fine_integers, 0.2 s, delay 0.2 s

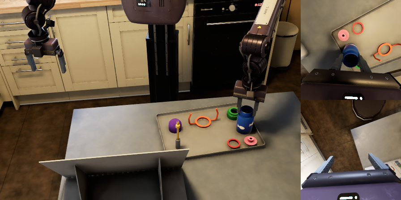R 521 -330 282, 0 0 -100, 0 100 0, 110. L 472 416 104, 0 0 -100, -20 -98 0, 47. Base. Camera 1483 273 974, -75 -17 -63, -18 98 -5
52058,-32980,28196,5,-31396,-4,11000,47165,41645,10447,31226,-3176,36,4702,0,0,0

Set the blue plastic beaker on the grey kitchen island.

52056,-32959,28200,5,-31406,-9,11000,47110,41685,10950,31228,-3176,37,3666,-7,-3,0
